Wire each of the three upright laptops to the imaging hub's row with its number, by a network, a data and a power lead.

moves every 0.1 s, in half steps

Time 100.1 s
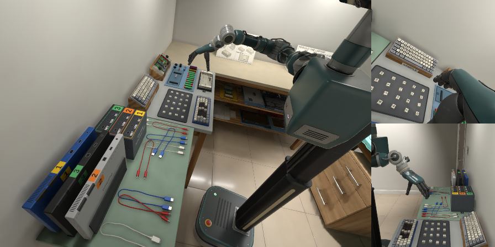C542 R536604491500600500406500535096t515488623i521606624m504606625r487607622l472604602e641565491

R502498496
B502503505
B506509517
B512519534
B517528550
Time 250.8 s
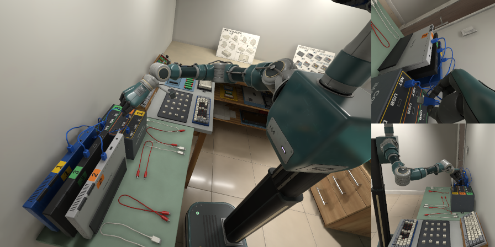C542 R455622389445584500470480407002t510536624i516560625m507545563r490543556l478542551e560590448

R467494467503508538500
R469496466503508538500
R473498468503508536500
R475500470503506532500
R484510475502506526500
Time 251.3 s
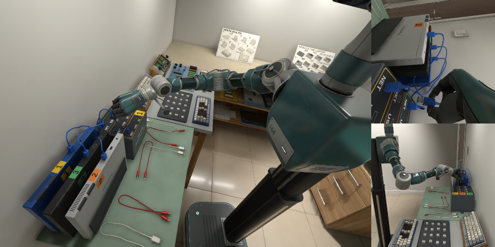C542 R446621381422563506471473408002t510536623i516560625m507545563r490543556l478542551e560599443

R489516483502504520500
R497512490501502512500
R500502496
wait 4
R504498496
hold
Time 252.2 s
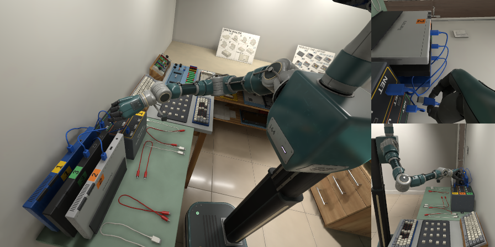C542 R445623380418557507472472408002t511536624i516560625m507545563r490543556l478542551e561604440

hold
hold
R504510498502498502500t504511497
R504522500502496504500
R504526500502494504500
R502522502502494502500
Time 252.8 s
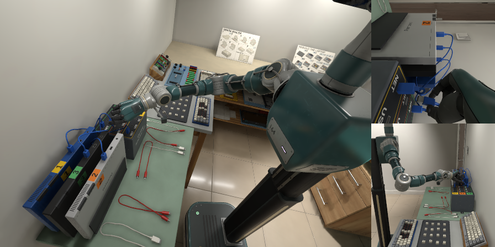C542 R445627380417556506475472407002t512536624i516560625m507545563r490543556l478542551e561603441

R502518500
R502516500500498500500
R504512496
R504506498
hold
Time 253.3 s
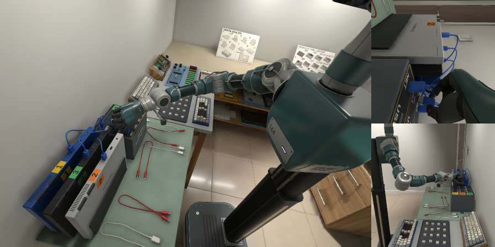C542 R445631380417556504477472407002t512536624i516560625m507545563r490543556l478542551e560601442

hold
hold
R502498496510498503500
R504500496518494505500
R504500496514496503500
hold
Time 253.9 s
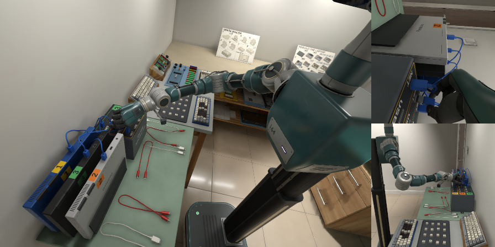C542 R445631381416553507479480404002t512536624i516560625m507545563r490543556l478542551e560601442

R504502496502500500500
R504504498
R504506498
R502506498
R502506498
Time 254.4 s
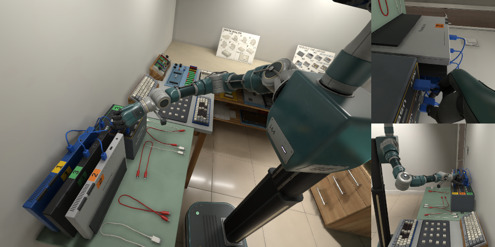C542 R445632381416553508479481404002t512536624i516560625m507545563r490543556l478542551e560601442

Rt501511497
R504504496
hold
hold
hold
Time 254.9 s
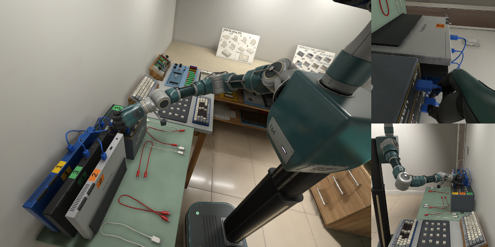C542 R445633381416553508479481404001t510536624i516561626m507545563r490543556l478542551e560601442

hold
hold
hold
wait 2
Rt504510497
hold
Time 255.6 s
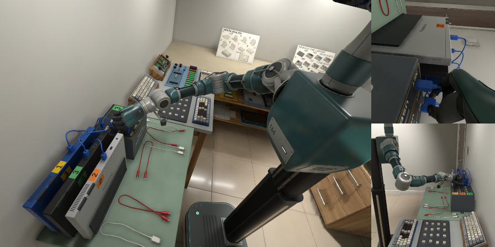C542 R445633381416553508479481404001t510536624i516561626m507545563r490543556l478542551e560601442

R504500498
R508500497
R512500497
R514502495
R512500495500500496500
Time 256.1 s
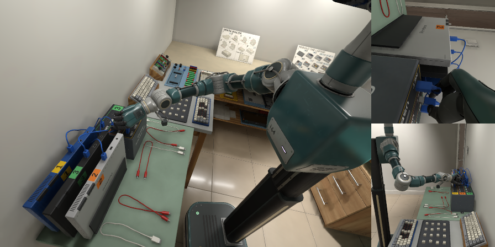C542 R446633380416553508479481404001t510536624i516561626m507545563r490543556l478542551e561602442

R508500495497500484500
R504496498496500474500
R500494498495502468500
R500494498495502468500
R500496498493502468500
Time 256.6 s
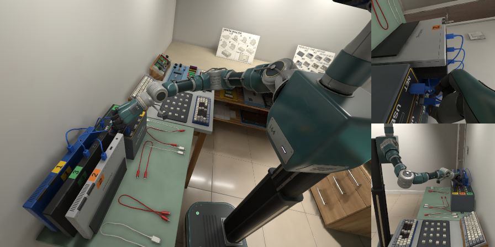C542 R447633380431572506474482405001t510536624i516561626m507545563r490543556l478542551e556597443

R500496498493502468500
R500496498495502468500
R500496498496500472500t505510497
R502496498497500484500
hold
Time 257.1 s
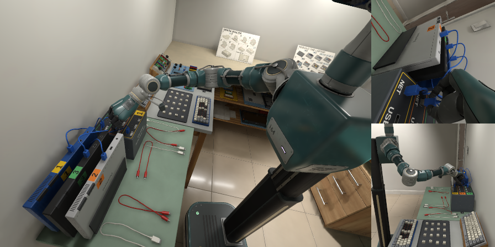C542 R447632380448585503469484406002t511536624i516561626m507545563r490543556l478542551e550594441

hold
hold
hold
R502504498t505514495i502486495
R502508498498500500500t506524490i504476490m500500501r500499501l500500501
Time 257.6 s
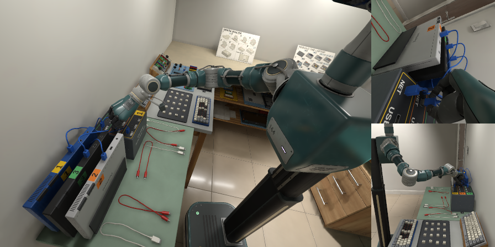C542 R447632380448585503469484406001t511537623i516561626m507545563r490543556l478542551e550594441

R504514500498502500500t507531485i505469484
R504518500498506500500
R500518502496506500500i507468484r500501499
R498520506492502501500t510529486m500500499l500500499
R499522510488498499500
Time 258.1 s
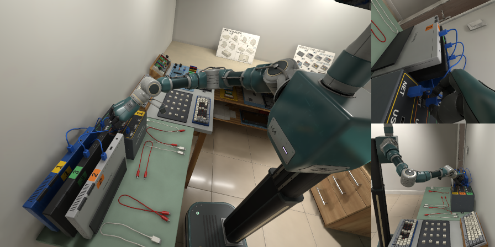C542 R447634380446584499467478408000t508539622i515561625m507545563r490543556l478542551e551596441

R499522512488496499500
R502524506498502498500
R504524500508510497500
R502522496516514495500
R500520496516512495500
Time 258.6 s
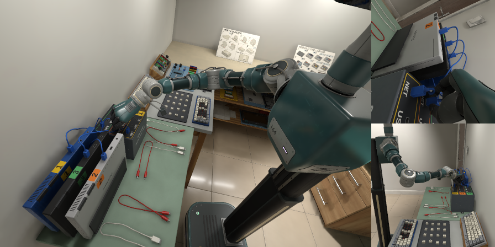C542 R448635380447585503462480410000t508540622i515561626m507545563r490543556l478542551e552596441

R496516502506502498500
R497514508496492498500
R496510506496488498500
R498504504502490498500
hold
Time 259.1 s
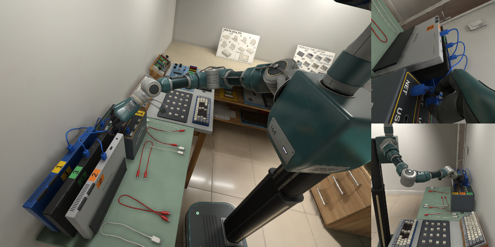C542 R447635380447585499468479408000t509540622i515562626m507545563r490543556l478542551e551596441

R500504502
R500504502502500500500
hold
Rt510528487
R502500498t509520492i505474489m500500502r500499502l501500501
R504496498t507504499i502489496m499499507r500499503l501498505
R508488497t506492502i500501500r500498508l501499506
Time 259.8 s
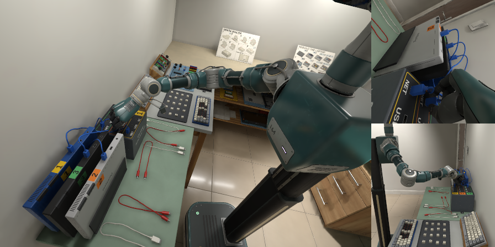C542 R447635380447585500468480407000t509538623i515561626m507544565r490542557l478541552e551595441

R516478497t506491502i500502500m500499508r500499505l501498507
R526462498t505492502i499502500
R534452497t502496501m500500504r500500502
R545446486499498492500t500499500l500500501
R558448471499496484500r500500502
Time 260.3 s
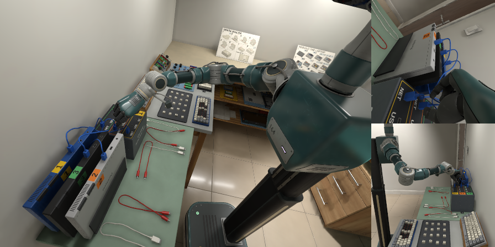C542 R454626380449586499468480407010t516529625i515564626m506543574r490541564l479539559e554591446

R568464452498496478500t499501500
R575484436496496474500r500499501
R574502426496496472500t500501500r500499501
R568516420498496474500
R561526417498498476500
